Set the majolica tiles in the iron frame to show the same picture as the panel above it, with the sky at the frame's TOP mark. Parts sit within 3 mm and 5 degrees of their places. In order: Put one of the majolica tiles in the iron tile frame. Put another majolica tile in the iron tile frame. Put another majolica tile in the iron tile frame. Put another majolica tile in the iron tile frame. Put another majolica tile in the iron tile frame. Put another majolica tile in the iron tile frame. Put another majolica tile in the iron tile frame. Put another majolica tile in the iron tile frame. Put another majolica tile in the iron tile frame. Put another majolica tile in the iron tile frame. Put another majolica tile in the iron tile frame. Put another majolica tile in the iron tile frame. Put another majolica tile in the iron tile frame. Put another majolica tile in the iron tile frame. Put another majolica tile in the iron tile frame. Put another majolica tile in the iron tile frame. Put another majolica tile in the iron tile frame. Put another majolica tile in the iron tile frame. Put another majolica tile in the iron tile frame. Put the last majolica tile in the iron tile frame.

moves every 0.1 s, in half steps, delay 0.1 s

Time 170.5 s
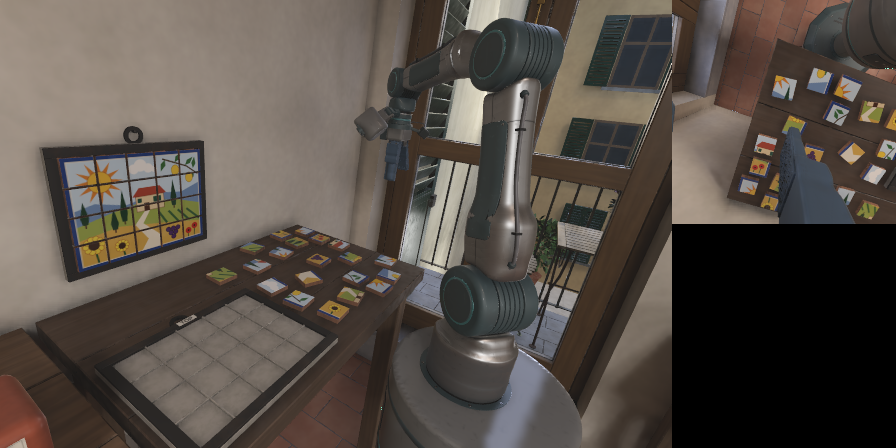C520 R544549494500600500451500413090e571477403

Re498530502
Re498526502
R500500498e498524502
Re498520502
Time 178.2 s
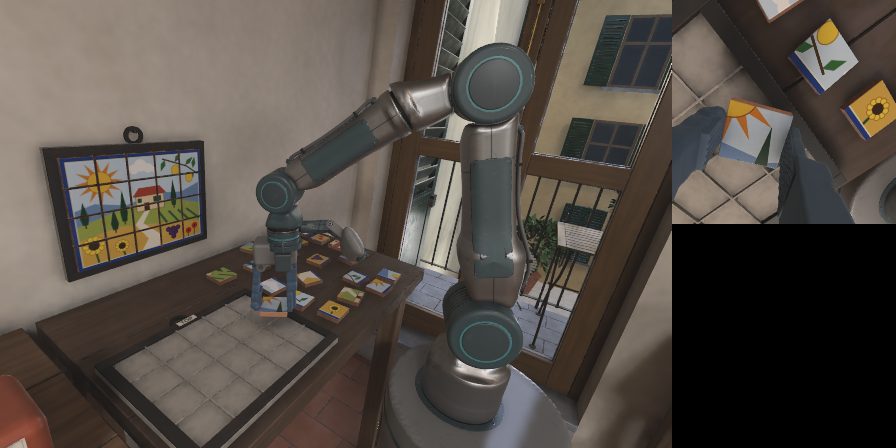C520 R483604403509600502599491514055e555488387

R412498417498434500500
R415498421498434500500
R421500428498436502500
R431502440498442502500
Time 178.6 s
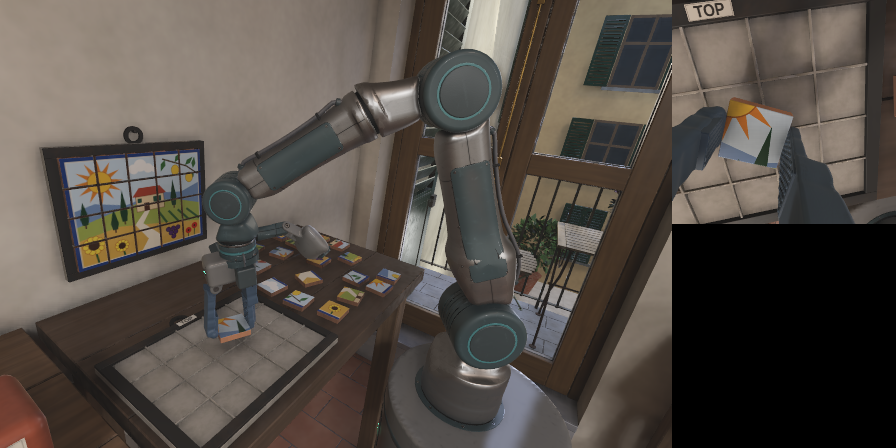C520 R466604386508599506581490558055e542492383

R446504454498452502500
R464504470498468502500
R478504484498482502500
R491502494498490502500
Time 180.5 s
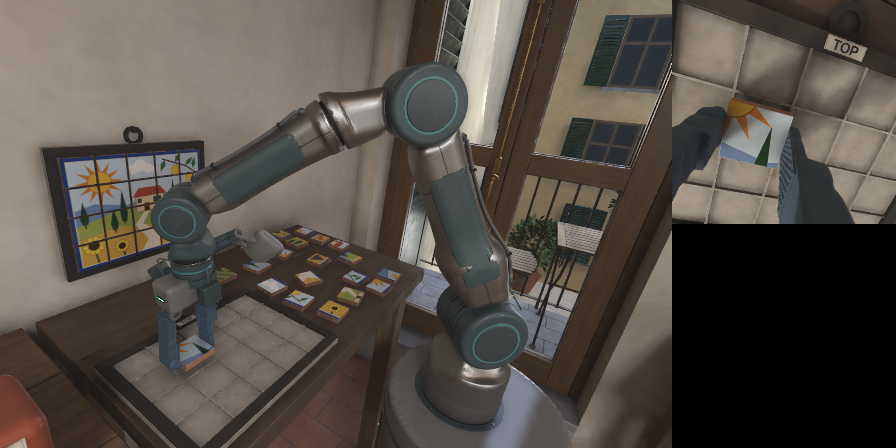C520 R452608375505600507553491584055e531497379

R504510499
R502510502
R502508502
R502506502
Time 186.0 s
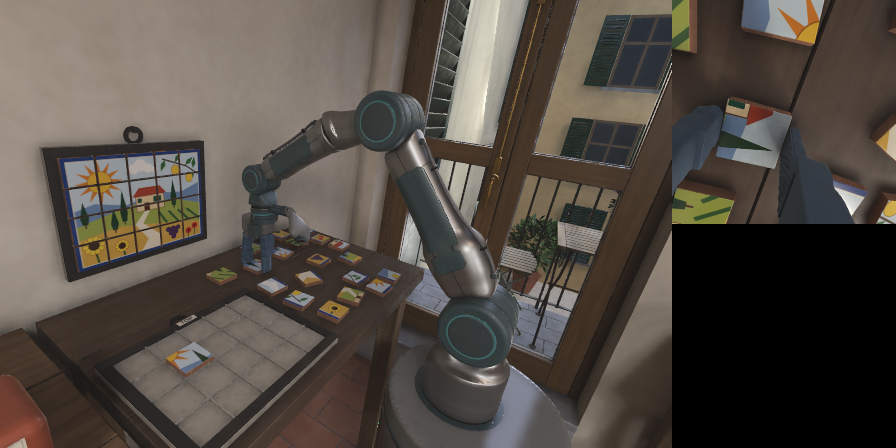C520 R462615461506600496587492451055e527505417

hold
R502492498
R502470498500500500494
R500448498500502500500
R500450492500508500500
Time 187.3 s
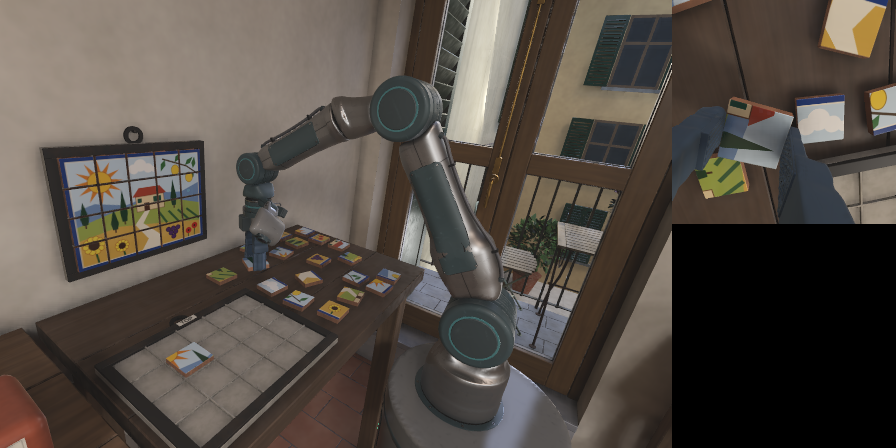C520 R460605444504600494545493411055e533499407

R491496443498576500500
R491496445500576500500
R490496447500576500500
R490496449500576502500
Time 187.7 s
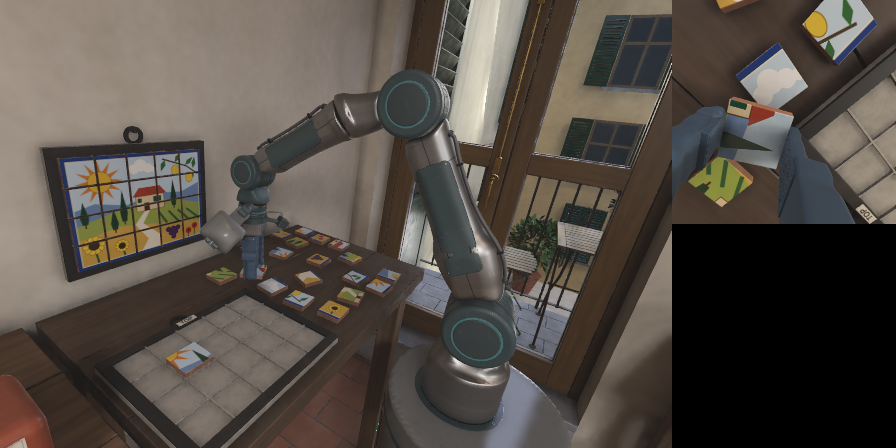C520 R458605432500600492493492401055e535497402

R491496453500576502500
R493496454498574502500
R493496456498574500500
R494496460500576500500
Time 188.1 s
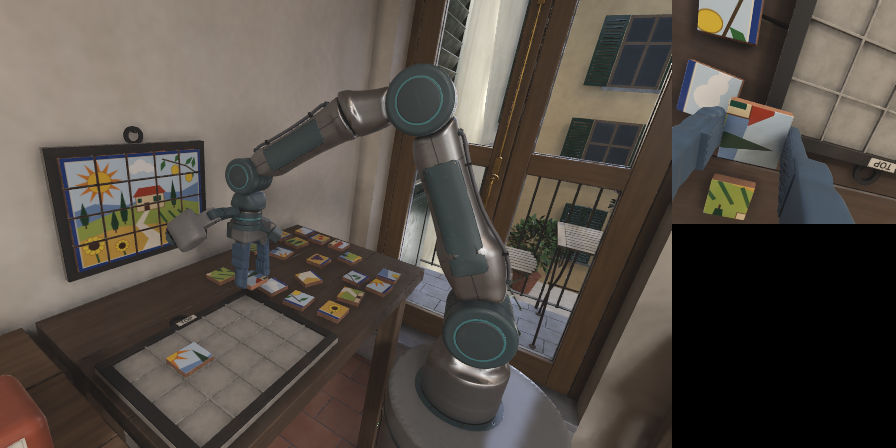C520 R456605422496600493443492418055e537495398

R497496462500576500500
R499496464500576502500
R503496463500576502500
R505496464500576500500
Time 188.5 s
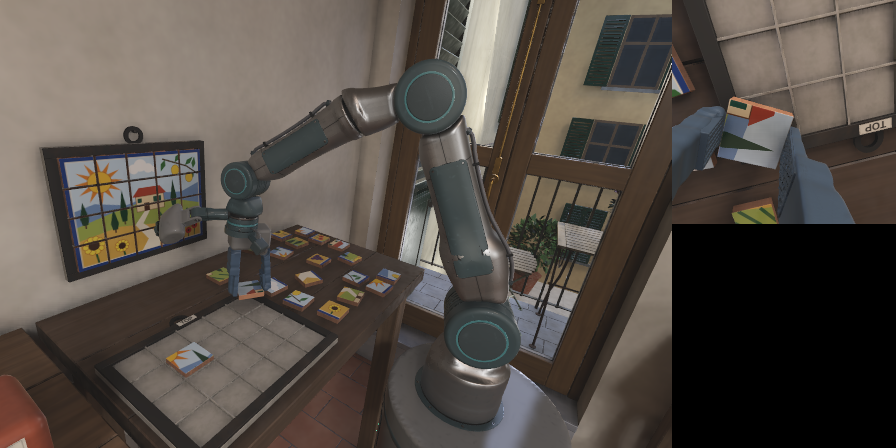C520 R455605414492600496409492459055e539494394

R505496464500574500500
R507496464502574500500
R511500463502574500500
R513500463502566500500
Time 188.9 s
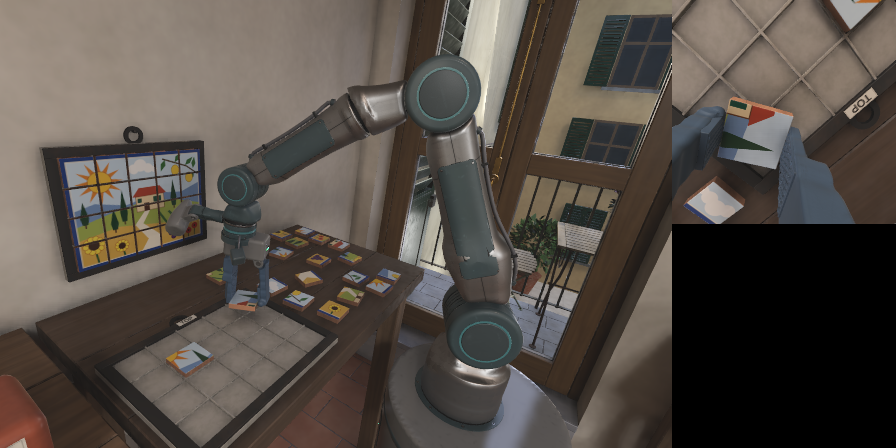C520 R455605407491600501401491511055e541493390

R515502462500554500500
R512502469500536500500
R508504480500522500500
R504504491500510500500
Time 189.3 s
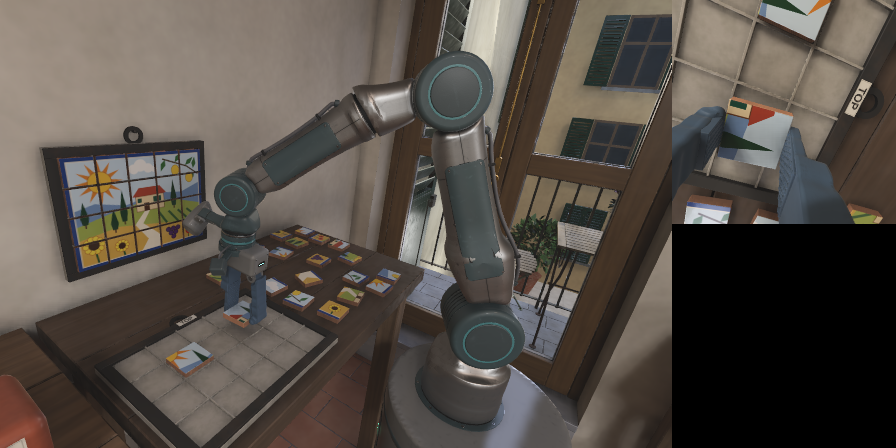C520 R458605399492600505413491548055e543492387

R503502495498506500500
hold
hold
R502496502
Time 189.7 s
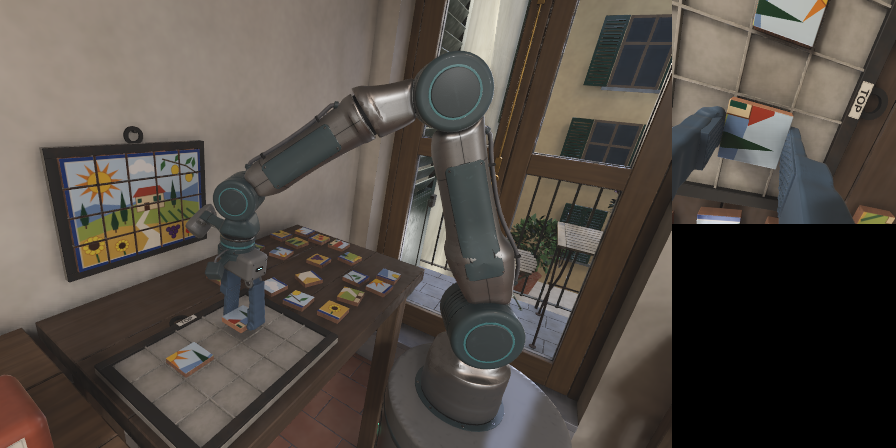C520 R458606398492600505416491553055e543492387

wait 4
R503496504
hold
hold
R504498499
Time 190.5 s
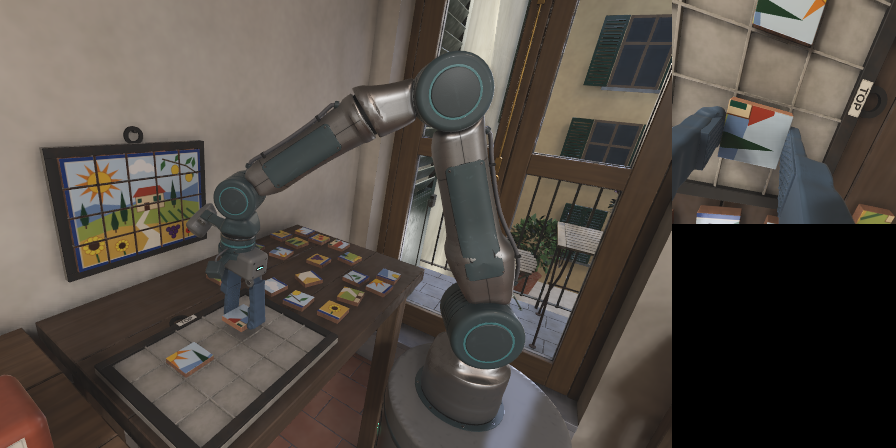C520 R458606398492600505416491553055e543492387

hold
R502504500
R502514500503500504500
R502520502
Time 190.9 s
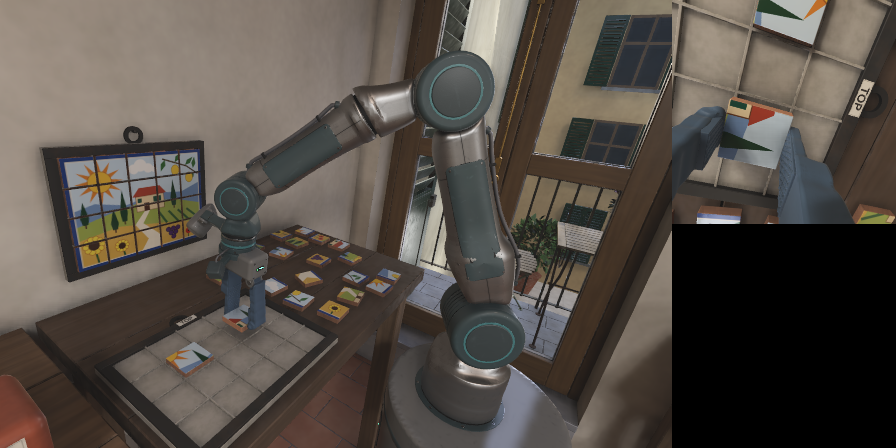C520 R458607398492600505416491553055e543492387

R504516501
R502512502
R502508500
R502504500
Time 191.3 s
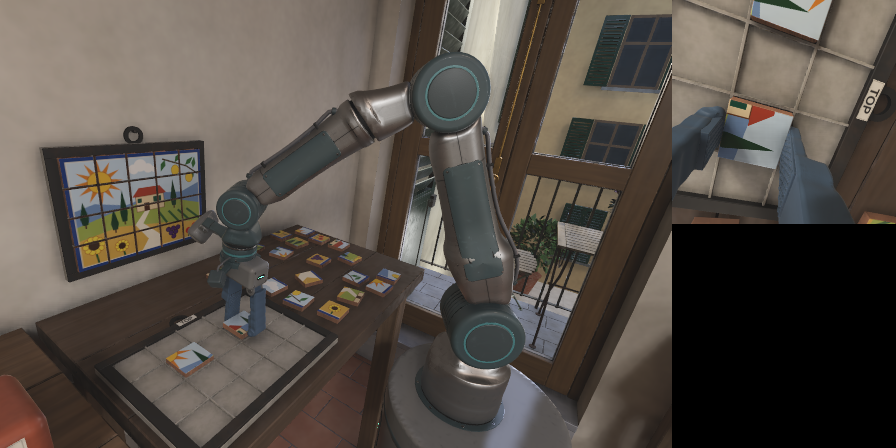C520 R458611398491599506416489553055e542492387

hold
hold
R502498500500500502510
R502498500500500502506
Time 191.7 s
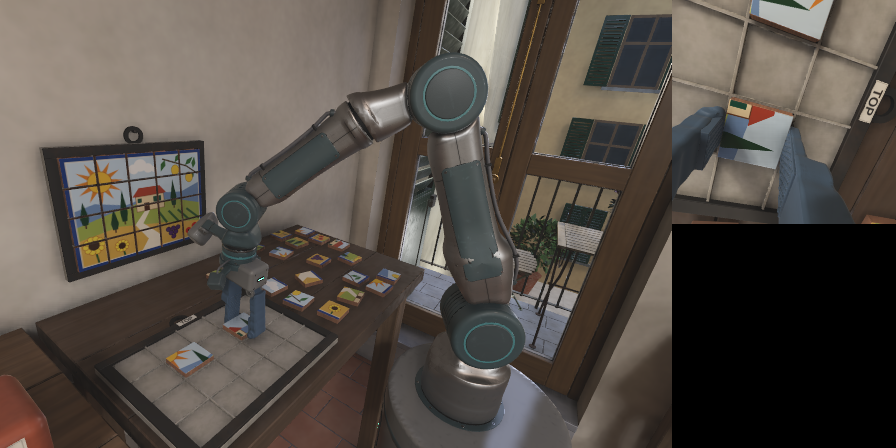C520 R458611398491599506416489553055e541493387

hold
hold
hold
hold
R502484502
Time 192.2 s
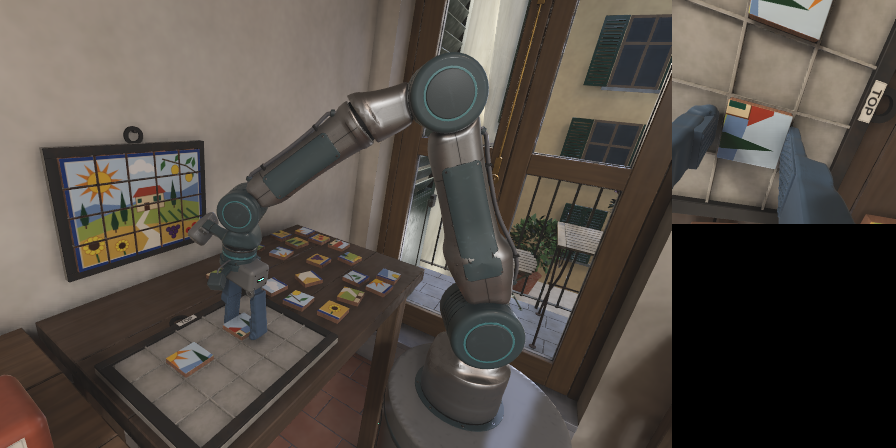C520 R458611398490599506416488553061e541492387

R502462502
R501452504500496500500
R502462510500490500500
R505478524500482500500
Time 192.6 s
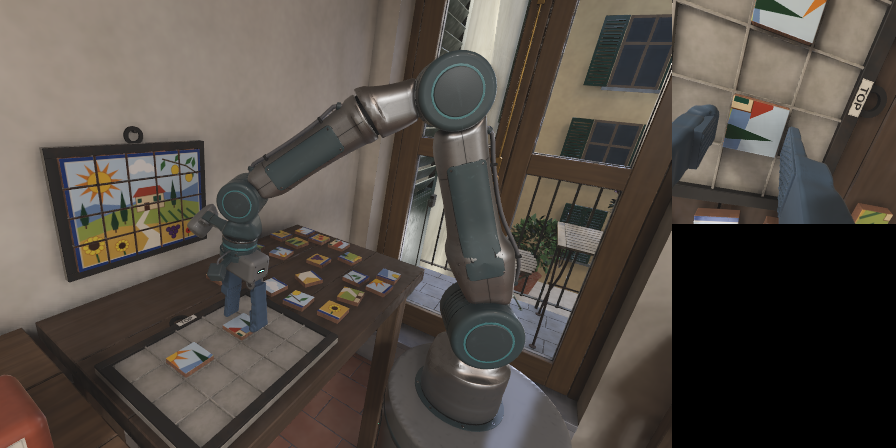C520 R458606399490599506415488552061e544491387

R510486543500474500500
R517490564500468500500
R523494585500466500500
R526498599500466500500
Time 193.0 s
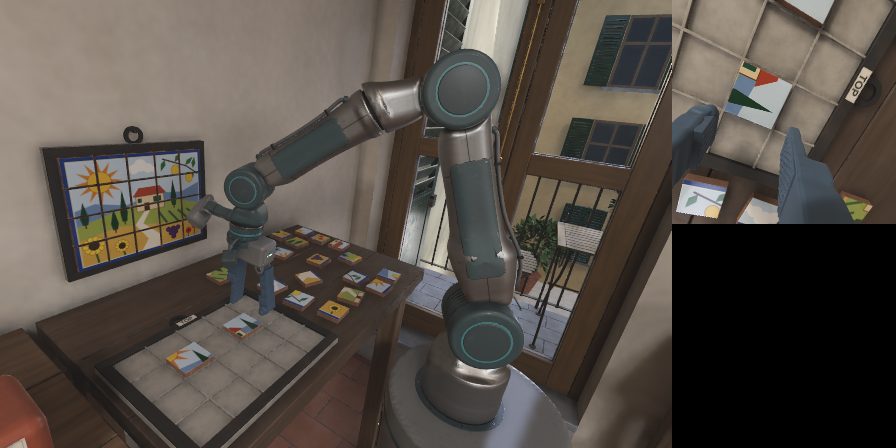C520 R459603407490599504408489537061e547491389

R528500602500466500500
R528500601500464500500
R528500601502464500500
R530500600502464500500
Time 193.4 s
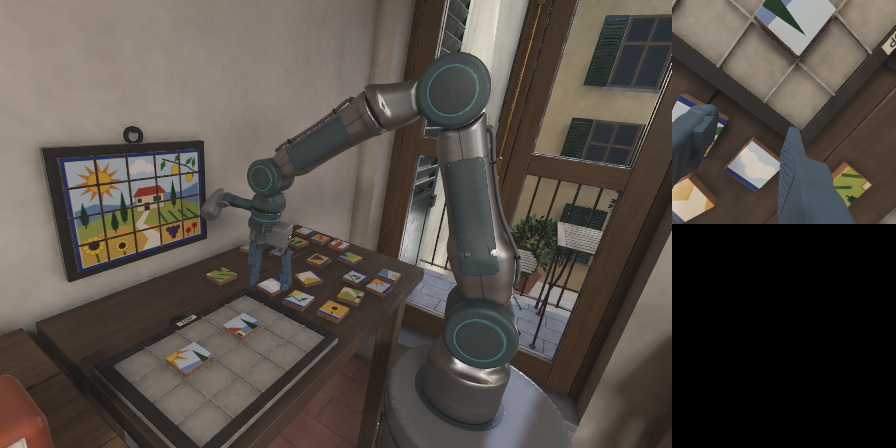C520 R464603427489599501401489513061e547491395

R530500600502466500500
R530500600502466500500
R530500600502466500500
R530502600502464498500
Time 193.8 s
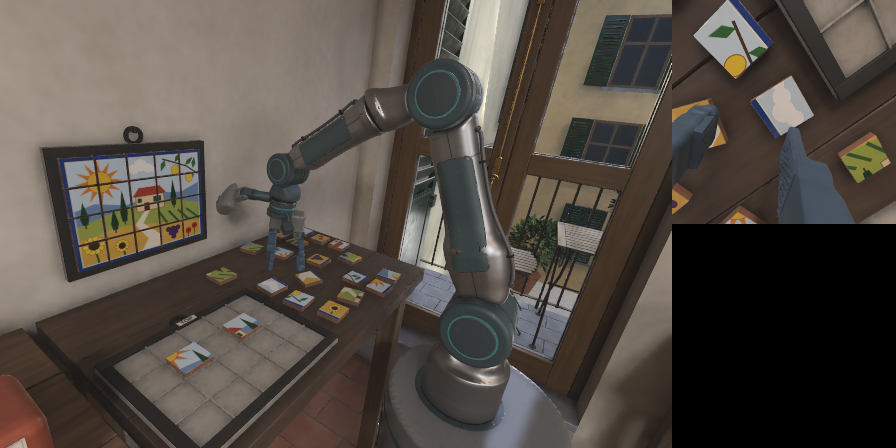C520 R470603448489599499401489488061e546493403

R530500600502464500500
R532500600502466500500
R534500599502466500500
R532500600502466500500
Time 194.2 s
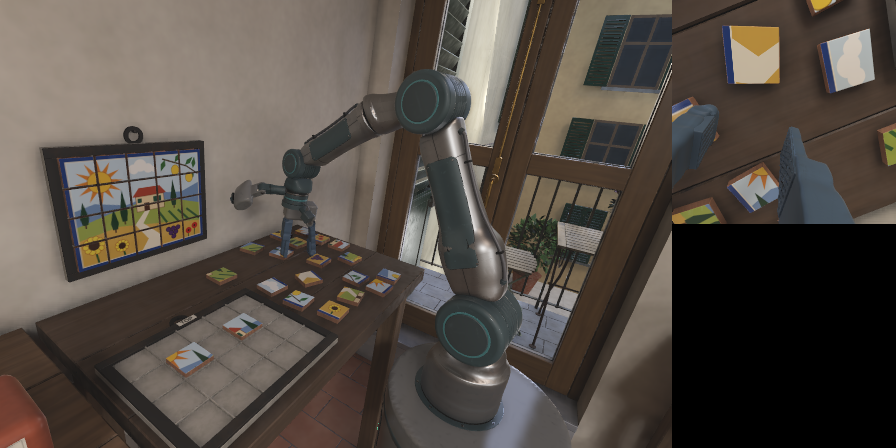C520 R476604469490599497407490464061e544496413

R532500600502464500500
R532500600502466500500
R534500601502466500500
R534502599502466498500
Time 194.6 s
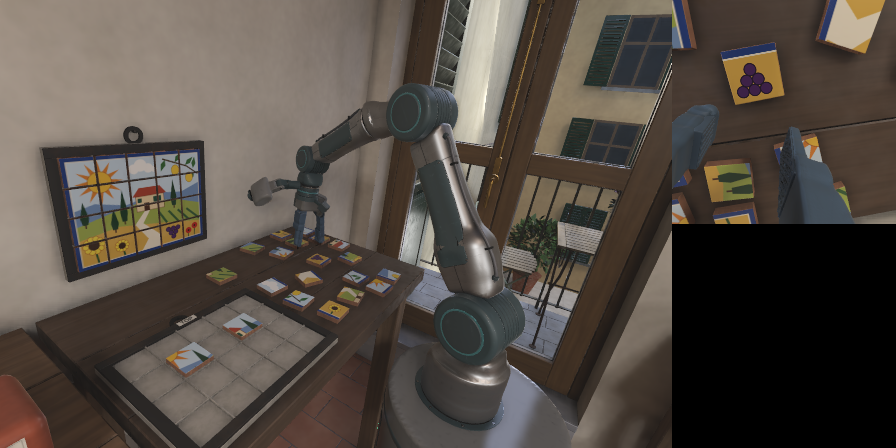C520 R483604489492599495419490442061e543502425

R533504595502464500500
R529506584502464500500
R528506568502466500500
R519508547502472500500
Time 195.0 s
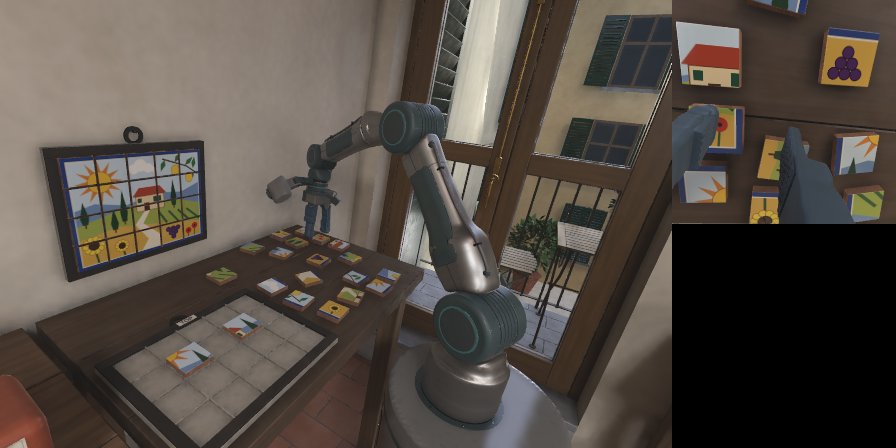C520 R489605509493600493436490424061e542510438

R514510528502480500500
R507508513502486500500
hold
R502498500
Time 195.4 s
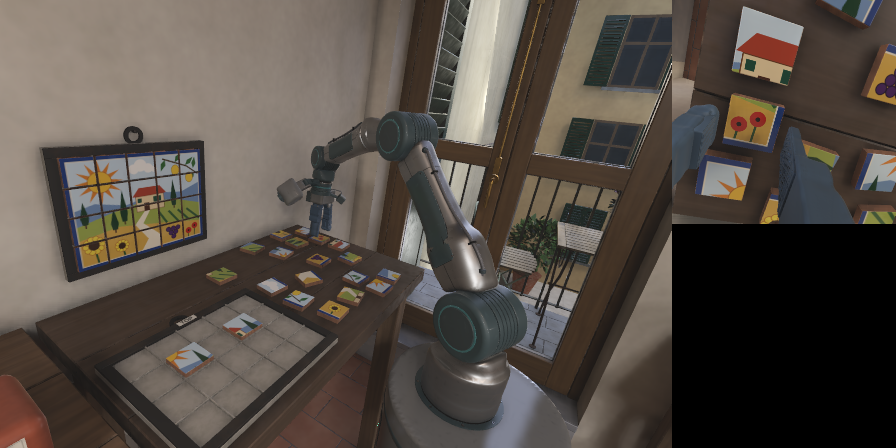C520 R492608517495600493450491414061e541514444

R502498498
hold
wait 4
R501496494
hold
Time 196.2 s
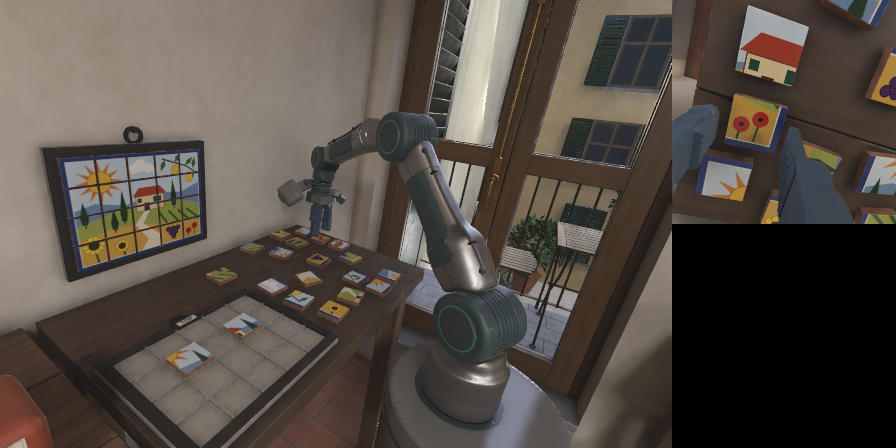C520 R492608517495600493450491414061e541514444

hold
hold
R500504500502500500500
R500512502
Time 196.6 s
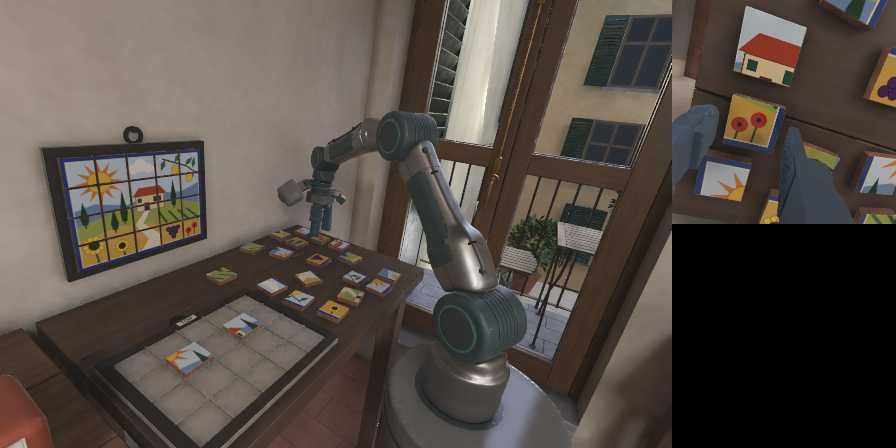C520 R492608517495600493450491414061e541514444

R500516502
R500516500502500500500
R500518498
R501520496
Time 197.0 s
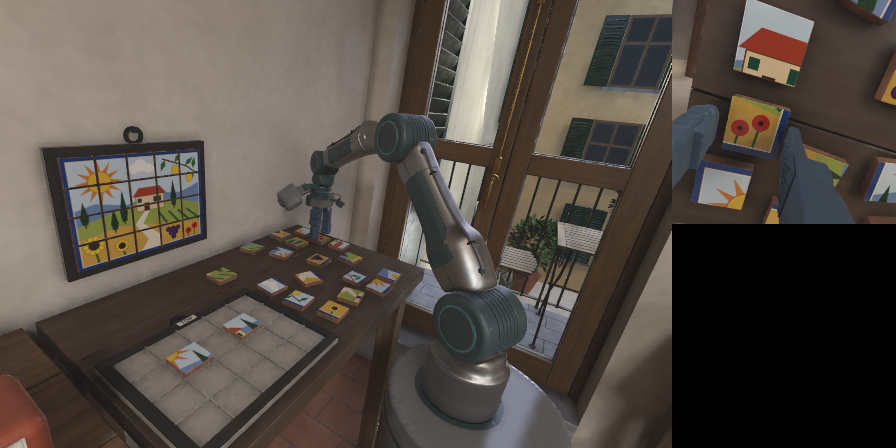C520 R492612518495600494450493414061e541515444

hold
R502502498500500500490
hold
hold
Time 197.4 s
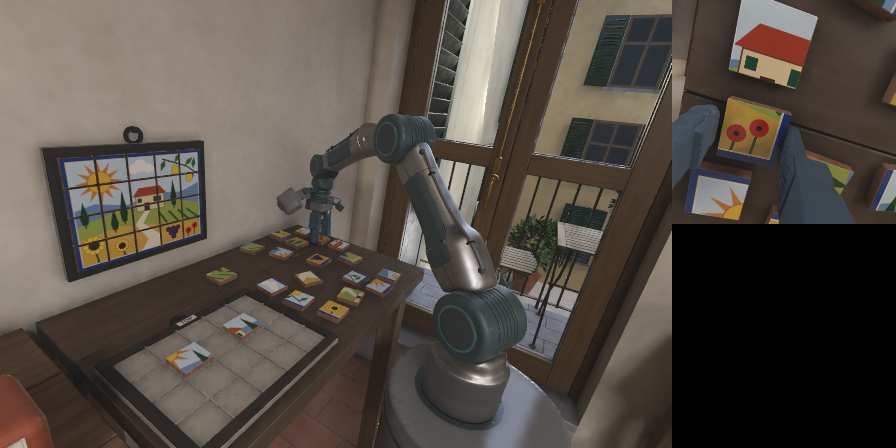C520 R492614518495600494450493414056e540515445

hold
R502494498
R502470498500500500494
R501448496500498500500
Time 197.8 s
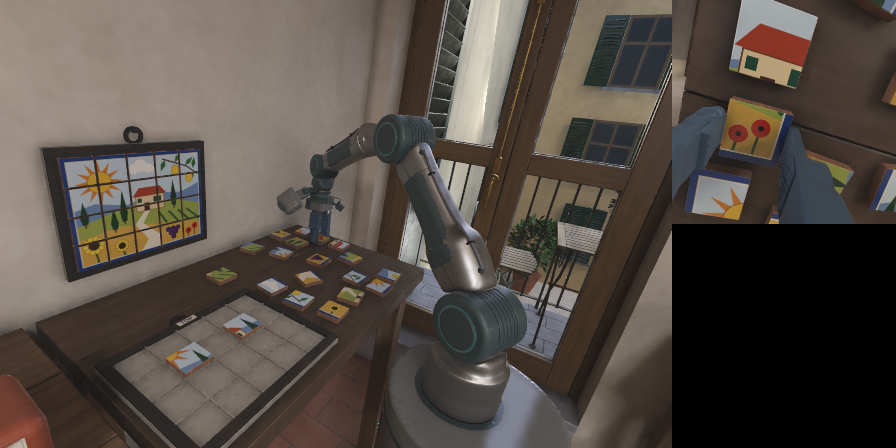C520 R492614518495600494450493414055e540515445

R502450489500494500500
R504470479500486500500
R506484458500472500500
R510488435500458500500
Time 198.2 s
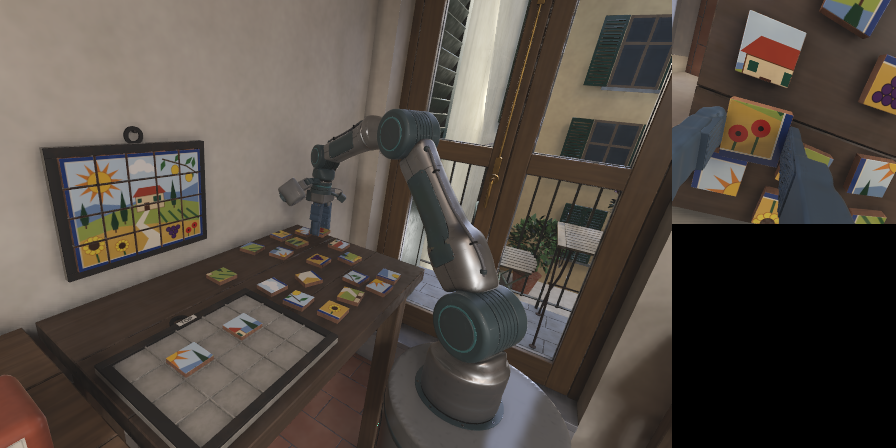C520 R492606515496600494456492410055e542513442

R515490409500442500500
R519492390498432498500
R520494382498428498500
R520496382498426498500
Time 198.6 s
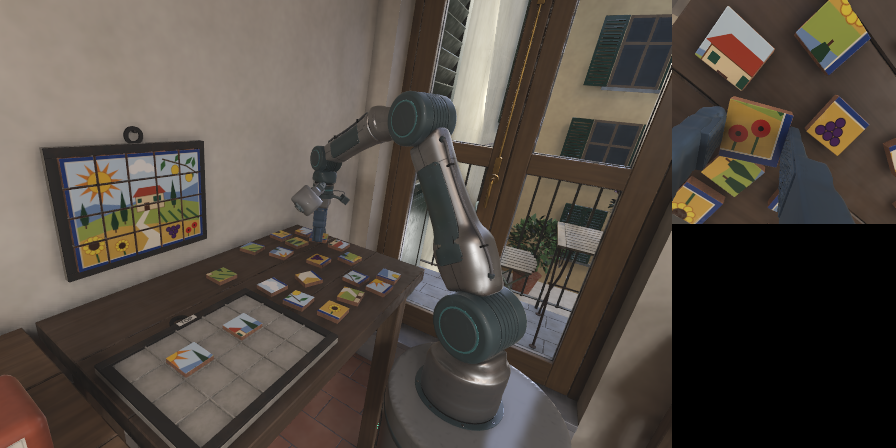C520 R496605496499600493497493400055e545504431

R520496386498426498500
R519496388498426498500
R517494391498428498500
R516494393498428498500
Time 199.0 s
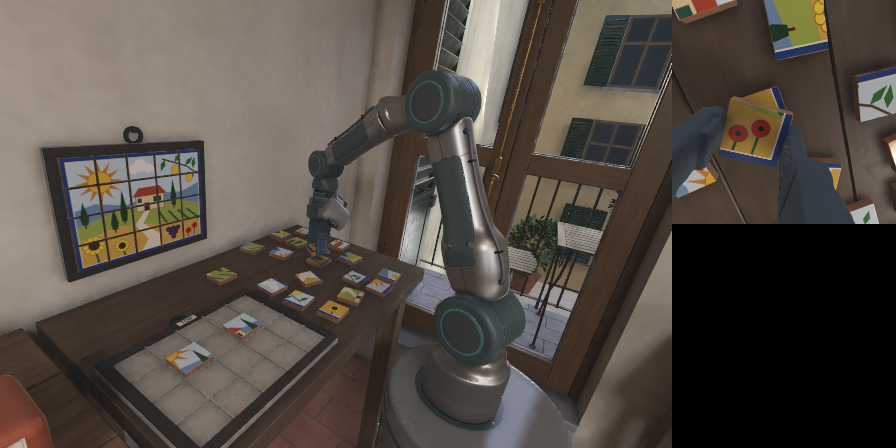C520 R499605474503600493548492413055e550495416

R516494395498426498500
R514496395498426498500
R513496398498426498500
R511496400498428498500
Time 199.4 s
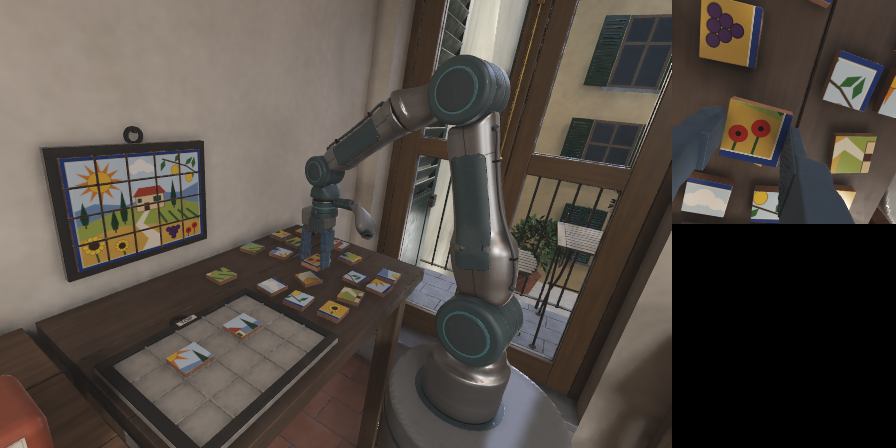C520 R502604452508600495585491449055e556490403

R507496401498428498500
R505496401500426498500
R503496402500426498500
R501496402500428498500
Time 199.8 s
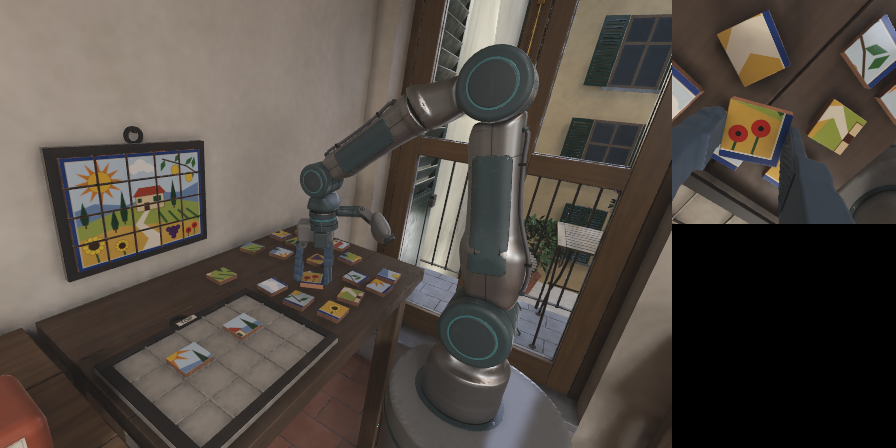C520 R504604432511599501599489499055e563487392

R499496402498428498500
R495496403498426500500
R494498407498426500500
R493498414498430500500
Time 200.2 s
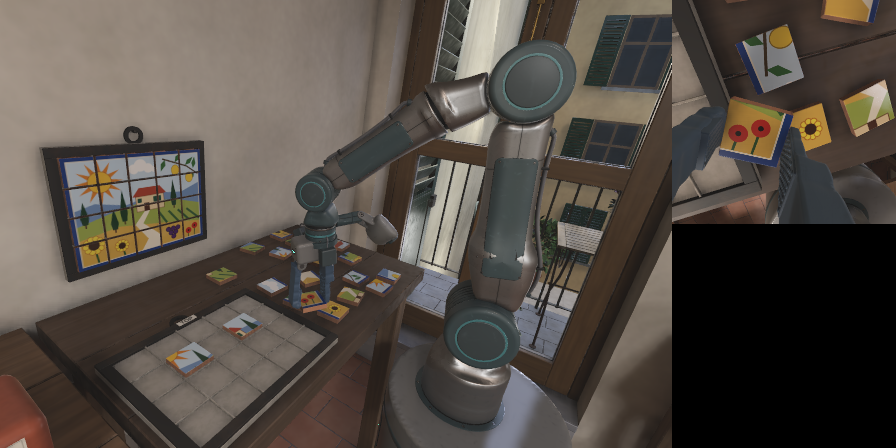C520 R503604413510599507586488549055e570486386

R492500428498438500500
R491502443498450500500
R493504463498466500500
R496504478498480500500
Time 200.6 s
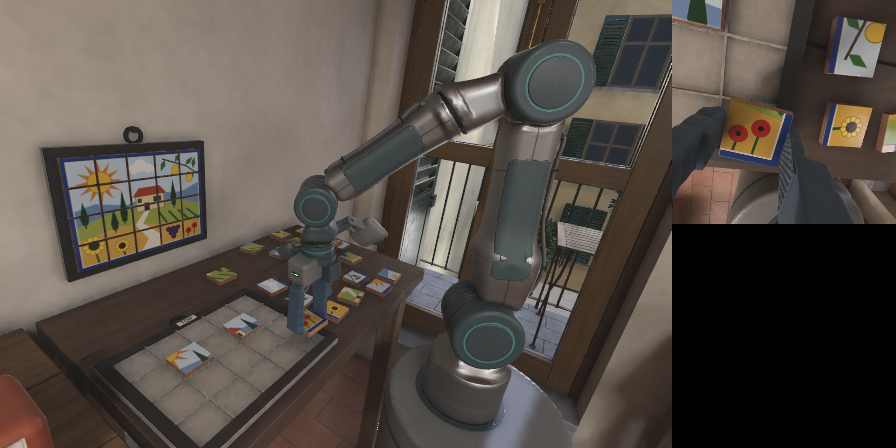C520 R501605399507599510559487580055e573486384

R500504490500490500500
R501500494500496500500
R502498498
hold
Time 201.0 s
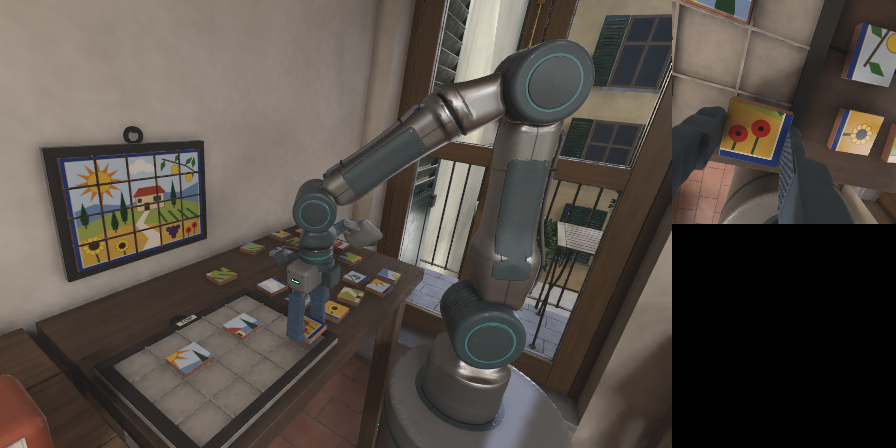C520 R501606397507599511553487584055e573486384

hold
R502498500500500502500
R502500500
R502510500
R502520502498500500500
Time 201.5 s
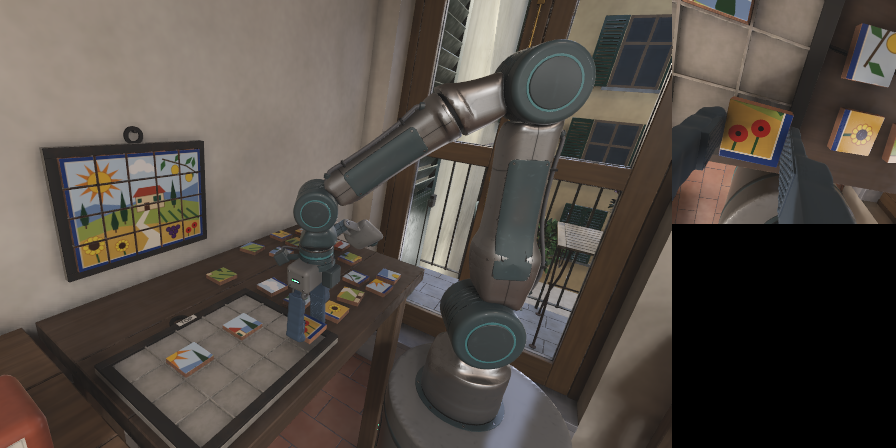C520 R501606397506599511553488584055e573486384

R502522502
R504514499
R502508500
R502504500
